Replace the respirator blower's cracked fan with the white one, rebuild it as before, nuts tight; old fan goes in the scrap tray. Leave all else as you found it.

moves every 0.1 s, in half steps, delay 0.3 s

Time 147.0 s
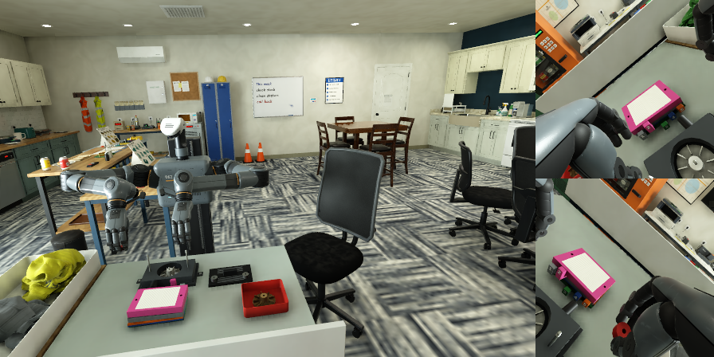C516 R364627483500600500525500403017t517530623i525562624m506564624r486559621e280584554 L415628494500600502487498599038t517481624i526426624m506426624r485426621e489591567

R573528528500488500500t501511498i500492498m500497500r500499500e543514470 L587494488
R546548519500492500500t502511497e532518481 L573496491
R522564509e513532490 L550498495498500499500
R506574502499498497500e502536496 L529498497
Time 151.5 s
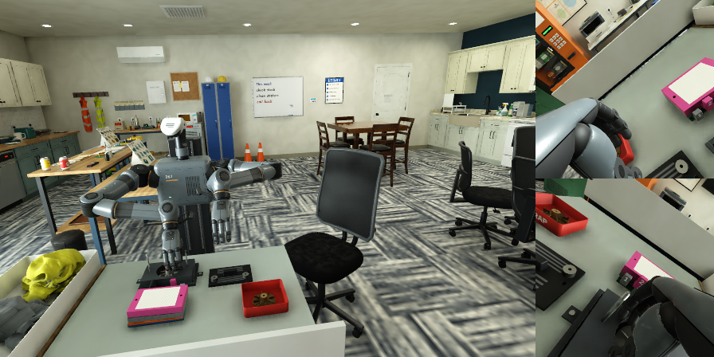C516 R404659498508600502513501401037t517519623i526573625m506573625r485574621e307607538 L450627489500600500488500599038t517481624i526426624m506426624r485426621e503588586

R426500491r501491499
R473498482m500491498r500497500
R528498475i499492499m500496499r500500501 L497498501
R573500487i499493499m500499500r500501500e568506467 L503500499
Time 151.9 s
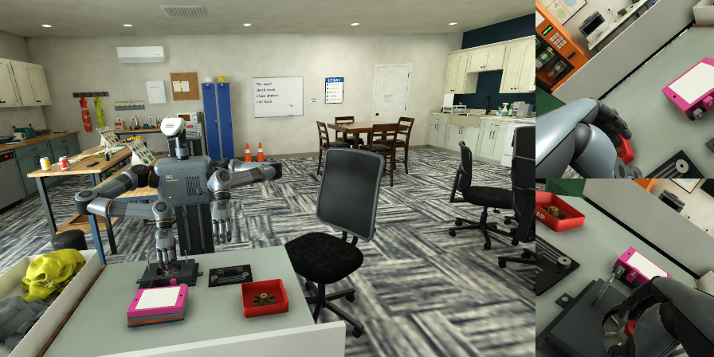C516 R395659499509600501514500401041t517520623i526573625m506581626r485576621e297605541 L450627489500600500487500599038t517481624i526426624m506426624r485426621e503588586

R583504508i500498500r500501500e573510470
R549502527e541506484
R507498535i500501500m500501500 L498500504
R466498520i500501500 L497498503
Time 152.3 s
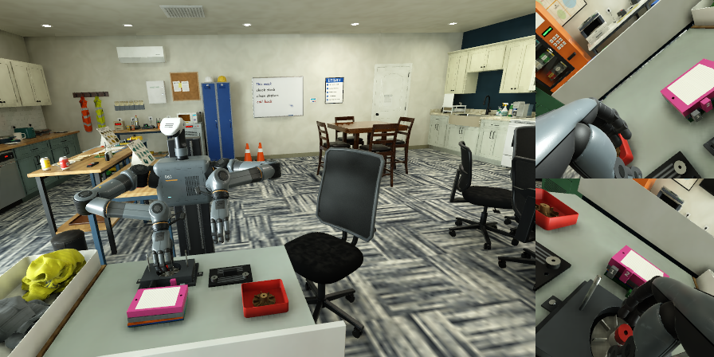C516 R400658495509600502513501401037t517519623i526572624m506573624r485573621e305606538 L450626489500600500488500599038t517481624i526426624m506426624r485426621e503588585

R435500499
R418504490r501492499
R426502491m500498500r501491499 L495498502
R473500482m500491499r500497500 L493496501
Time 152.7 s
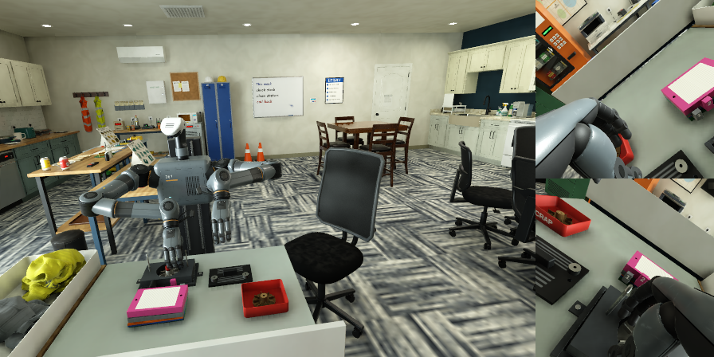C516 R403658500509600501514500401037t517520623i526573624m506574624r484581622e304606538 L450626489500600500488500599038t517481624i526426624m506426624r485426621e503588586

R528498475i499492499r500501500e536498480
R570500488i499493499m500499500r500501500e565506468
R581504508i500498500r500501500e571512471 L506502500
R551502528e541508484
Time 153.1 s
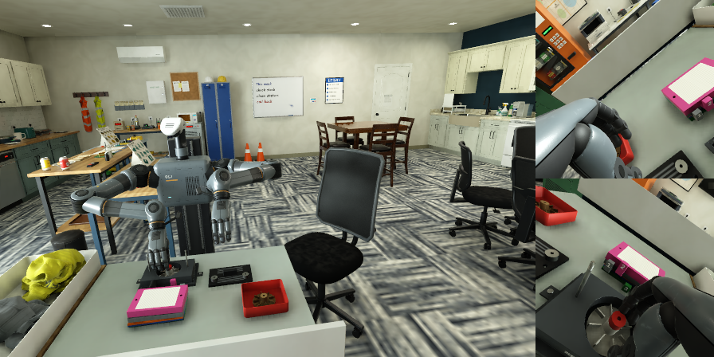C516 R390658497509600501513500401040t517519623i526578625m506574625r485573621e294605543 L449626489500600500488500599038t517481624i526426624m506426624r485426621e503588585

R510498534i500501500 L501498503
R466498520i500501500 L497498503
R435500499 L496500500
R416506489r501493499
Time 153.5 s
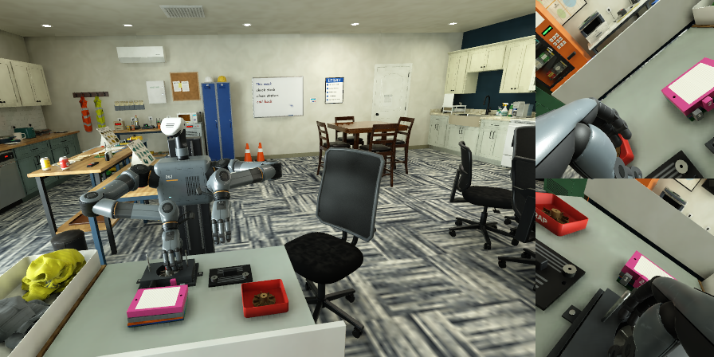C516 R404659498508600502513501401037t517519623i526573624m506573625r485574621e307606538 L450627489500600500488500599038t517481624i526426624m506426624r485426621e503588586

R424506490r501491499
R473502482m500491498r500497500e484490507 L495496502
R528500475i499493500r500499500e536498480
R570502488i499494500m500499500r500501500e565508468
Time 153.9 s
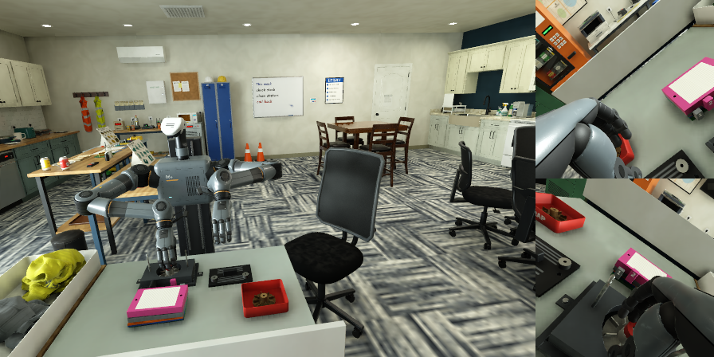C516 R393658498509600501514500401042t517520623i526577625m506579626r485575621e294605543 L450627489500600500487500599038t517481624i526426624m506426624r485426621e503588586

R581504508i500498500m500501500e571512471
R551504528i500501500r500501500
R510498534i500501500 L501498503
R466498520
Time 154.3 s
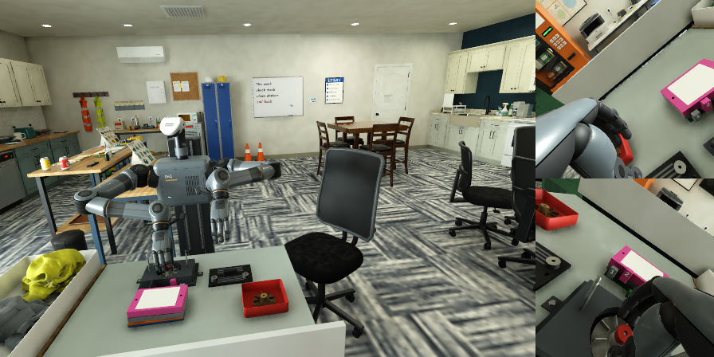C516 R397658495509600502513501401037t517519623i526573625m506573624r485573621e301605540 L449626489500600500488500599038t517481624i526426624m506426624r485426621e503588585

R435500499 L496498500
R416504489r501493499
R424504490m500499500r501491499e440486529
R471504481m500491499r500497500e484488507
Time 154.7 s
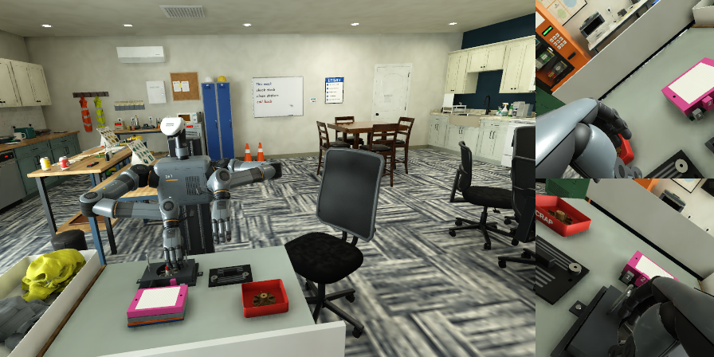C516 R403658501509600501514500401037t517520623i526573625m506574624r484580622e304607538 L450626489500600500487500599038t517481624i526426624m506426624r485426621e503588586

R521502474r500499500 L497498501
R530502484i500495499m500499500r500501500
R512500498i500499500 L505504498
Rm500501500
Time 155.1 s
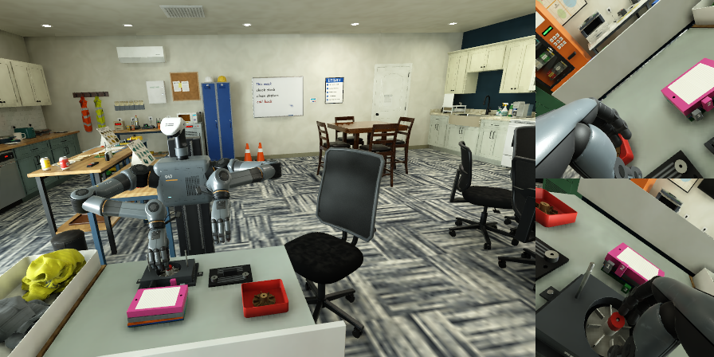C516 R390658497509600501513499401039t517520623i526577625m506574624r485573621e294604543 L449626489500600500488500599038t517481624i526426624m506426624r485426621e503588586

hold
R499498502
hold
hold
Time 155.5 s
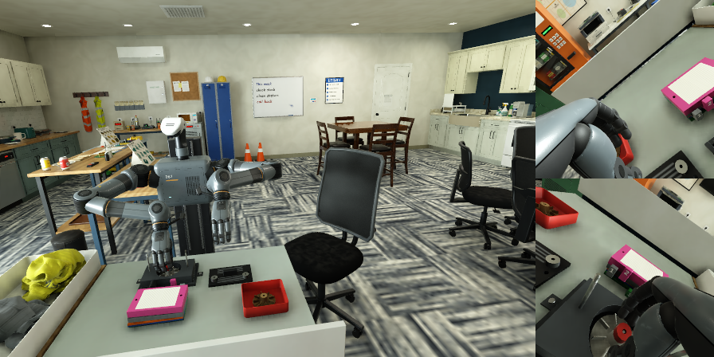C516 R394658495509600502513501401037t517519623i526573625m506573624r485574621e298604541 L450627489500600500488500599038t517481624i526426624m506426624r485426621e503588585

hold
R537502504
R570506509
R552506521
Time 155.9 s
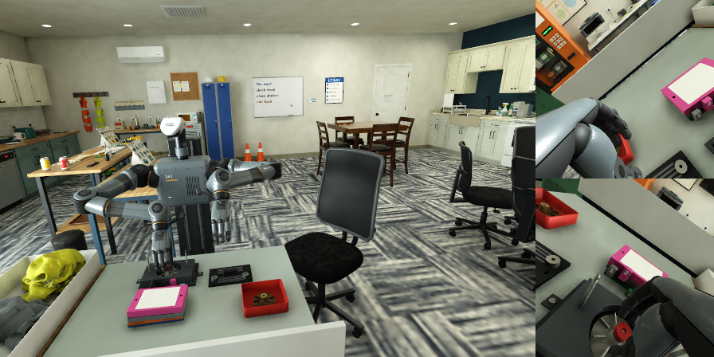C516 R394658496509600502513500401037t517520623i526574625m506574624r485574621e298604541 L450626489500600500488500599038t517481624i526426624m506426624r485426621e503588586

R509502530
R466498520e465490512
R435500501 L495496502
R417504492r501492499
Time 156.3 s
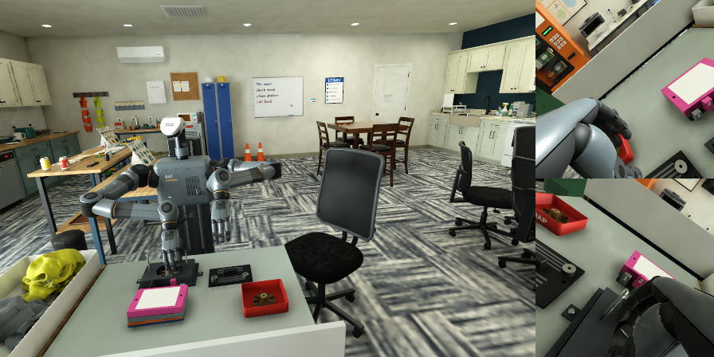C516 R404659499508600502513501401037t517520623i526574625m506574624r485574621e306607538 L450627489500600500487500599038t517481624i526426624m506426624r485426621e503588586

R424502490502504501500r501492499 L496496500
R473498482m500491499r500498500
R528500475i499492499
R573500487i499494499m500499500r500501500e566504467 L502502501
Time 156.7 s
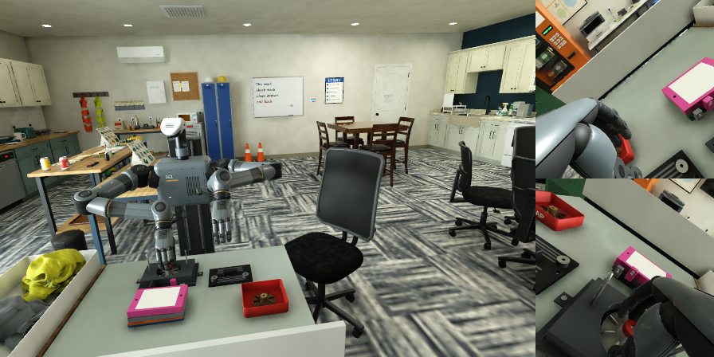C516 R392658498509600501514500401043t517520623i526579625m506579625r485574621e294604543 L450626489500600500487500599038t517481624i526426624m506426624r485426621e503588586

R583504508i500498500 L506504500
R551502528i500501500m500501500
R510498534498500499500i500501500 L501498503
R466498520
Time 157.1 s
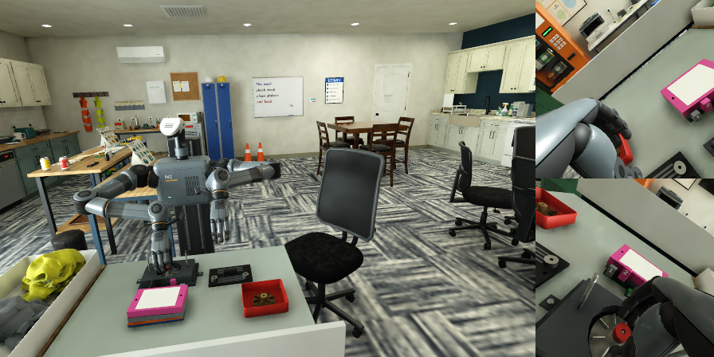C516 R396658495509600502512501401037t517519623i526573625m506573625r485573621e301605540 L449626489500600500488500599038t517481624i526426624m506426624r485426621e503588585

R435502501 L496498500
R419506492r501492499
R425508488r501493500e440484529
R471510481m500493499r500498500 L494498500
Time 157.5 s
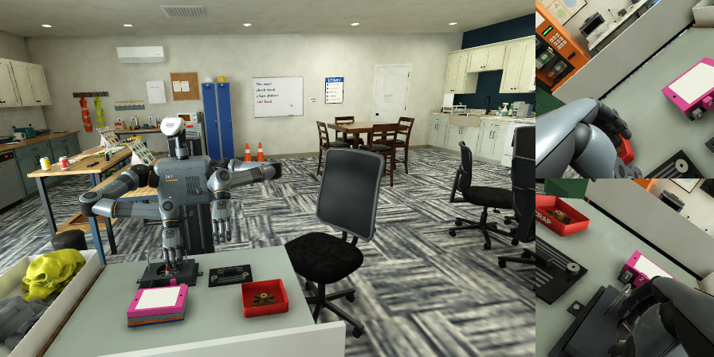C516 R400658500509600500513499401037t517520623i526573625m506574625r484580621e300606540 L450626489500600500487500599038t517481624i526426624m506426624r485426621e503588586

R525506471m500497500r500501500
R569508485m500499500
R582506506m500501500 L507504499
R553502524 L504500502
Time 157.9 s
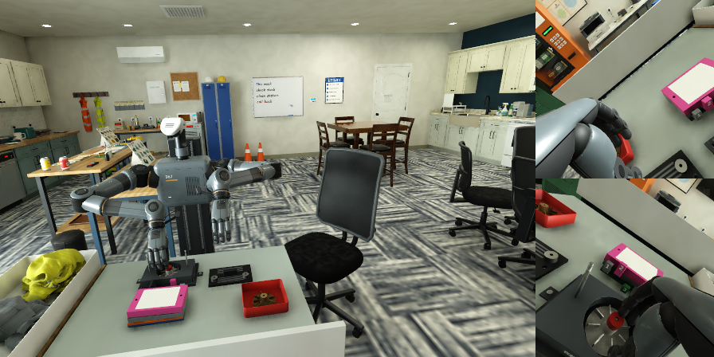C516 R390658497510600500513499401038t517520623i526573624m506574625r485572621e294604543 L449626490500600500488500599038t517481624i526426624m506426624r485426621e503588586

R509498530 L500496504
R465498516e469492511 L495496502
R436500497e443486522
R420506491r500495500e431482530
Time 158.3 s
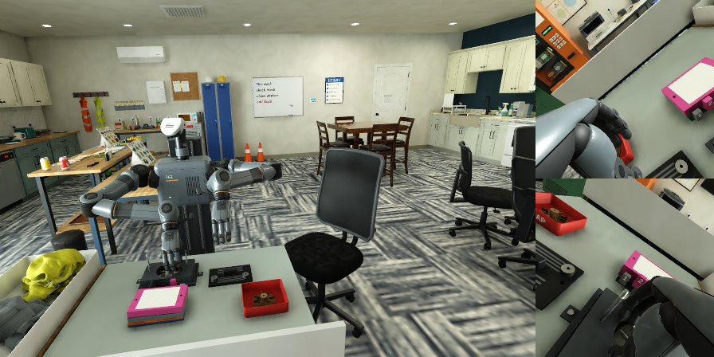C516 R404659497508600502512500401037t517520623i526573624m506574624r485574621e306607538 L450627489500600500488500599038t517481624i526426624m506426624r485426621e503588586

R424508486r500496500
R470508483m500495500
R526506478m500498500r500500499 L496500498
R572508488i500502501r500501500 L503504497
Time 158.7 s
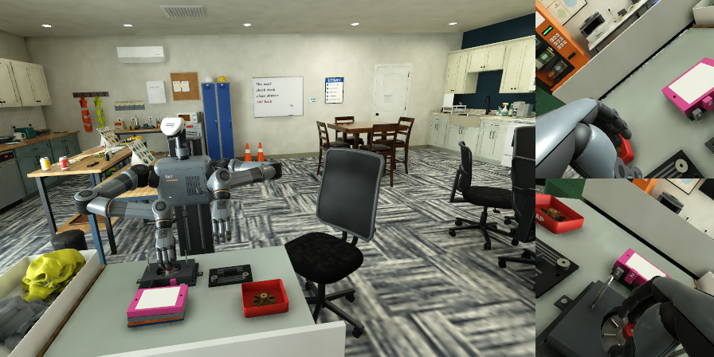C516 R392658498509600500513499401039t517520623i526574624m506576624r485574621e294604543 L450626489500600500487500599038t517481624i526426624m506426624r485426621e503588586

R583506508m500501500r500501500
R550500525
R507498529 L498496504
R465498516e469492511 L496496500
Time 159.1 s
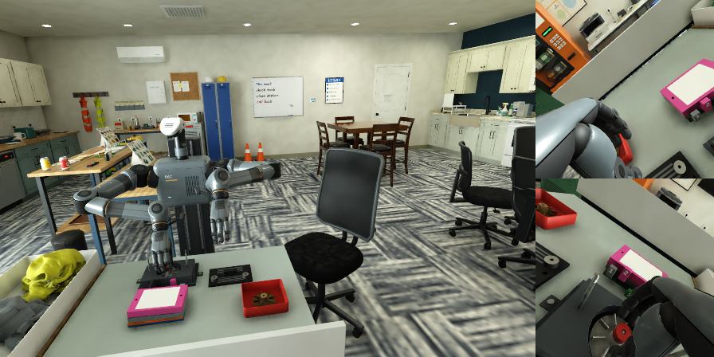C516 R397659495509600501512500401037t517520623i526573625m506573624r485574620e301605540 L449626489500600500488500599038t517481624i526426624m506426624r485426621e503588585

R436502497e443486522
R421506491r500495500e431484530
R425506487m500498500r500496500
R466506482m500495500 L494498500
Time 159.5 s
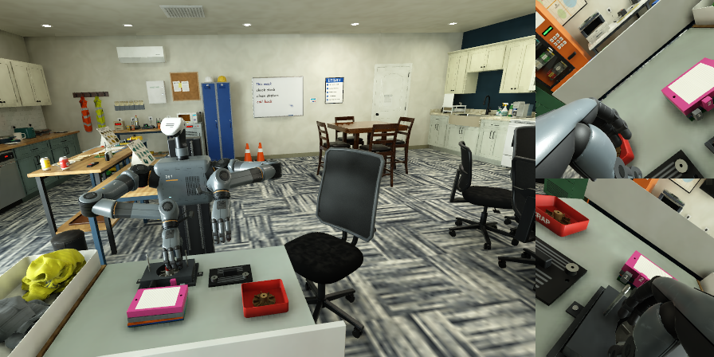C516 R401658499509600501513499401038t517520623i526574625m506574624r485579621e304606539 L450626489500600500487500599038t517481624i526426624m506426624r485426621e503588586

R516502476r500499500
R528492485r500501500
R514480502r500501500 L506502500
R501482507
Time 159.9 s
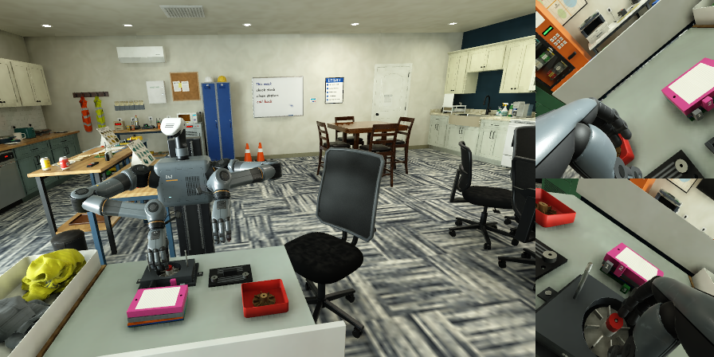C516 R390658497509600500513499401038t517520623i526574625m506574624r485573621e294604543 L449626489500600500488500599038t517481624i526426624m506426624r485426621e503588586

L498496504
Rm500501500
L501502498
hold
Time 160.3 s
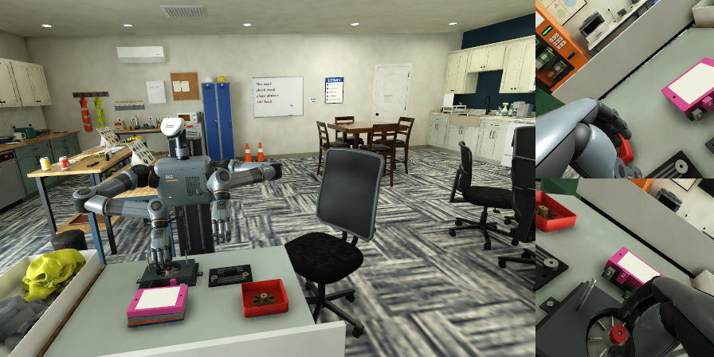C516 R393655496509600501512500401037t517519623i526574625m506573624r485574621e297603541 L450626489500600500488500599038t517481624i526426624m506426624r485426621e503588585

hold
R518496503
R537494504
R550500505
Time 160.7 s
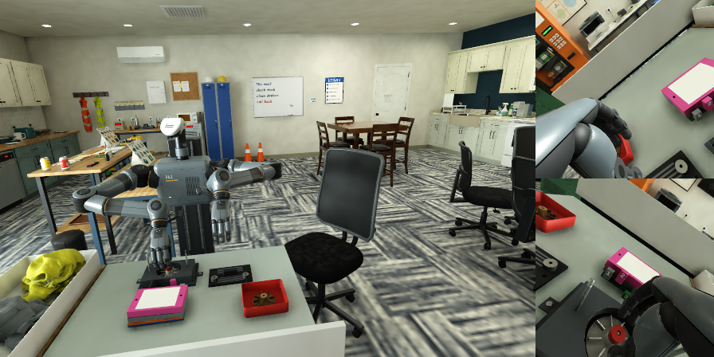C516 R393655495509600501512500401038t517519623i526574625m506574625r485574621e297603541 L450626489500600500488500599038t517481624i526426624m506426624r485426621e503588586

R547508506
R529518503
R507524503e510506498
R496518516
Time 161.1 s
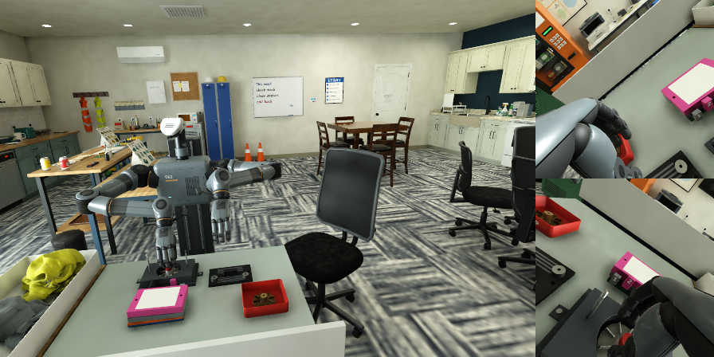C516 R400655496509600501512500401038t517520623i526574625m506574625r485574621e303604538 L450626489500600500488500599038t517481624i526426624m506426624r485426621e503588586

R489506526
R465502516
R439502501
R419504492r501492499
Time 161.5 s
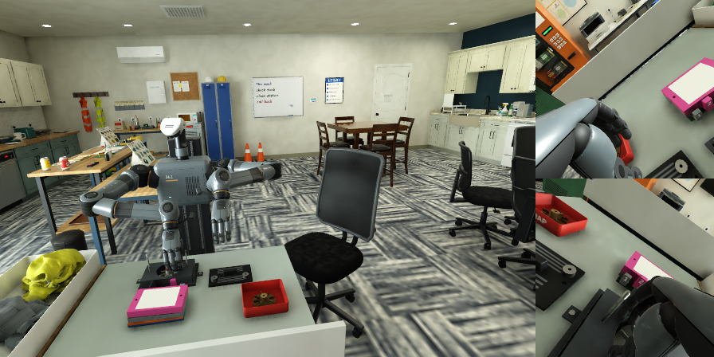C516 R404659498509600501512500401038t517519623i526574625m506574625r485574621e306606538 L450626489500600500488500599038t517481624i526426624m506426624r485426621e503588586

R423502488r501492499e443480528 L493498501
R471498481m500491498r500497500e484484507 L493498501
R518496477i499493499r500501500e530502484 L496498500
R531486487i500495499m500499500e528498484
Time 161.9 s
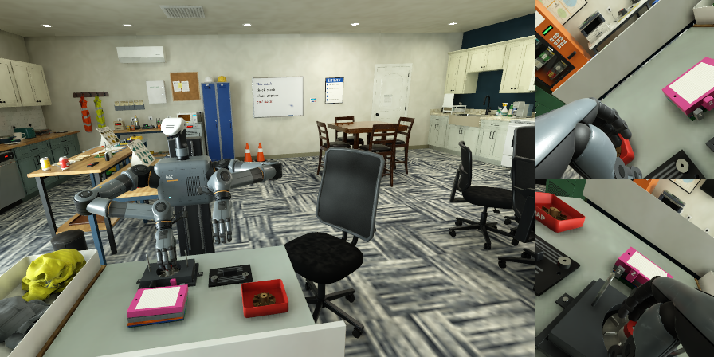C516 R394659499509600501514500401041t517519623i526574625m506582626r485575621e297605542 L451627489500600500487500599038t517481624i526426624m506426624r485426621e503588586

R513480499e509488493 L507502499
R500484506i500501500e500496500
Ri500501500 L498496504
hold
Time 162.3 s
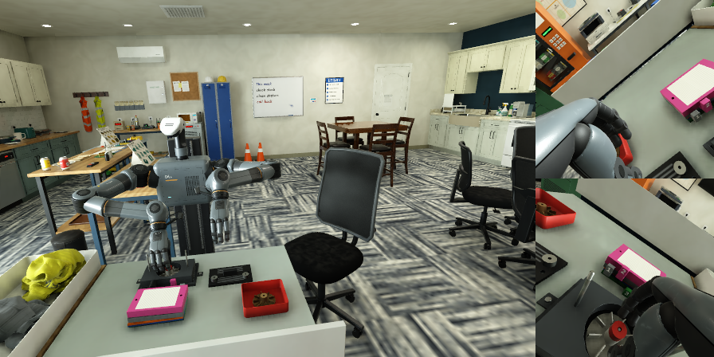C516 R393657495509600501512500401037t517519623i526573625m506573624r485574621e297603541 L449626489500600500488500599038t517481624i526426624m506426624r485426621e502588585

hold
R503500499
hold
hold
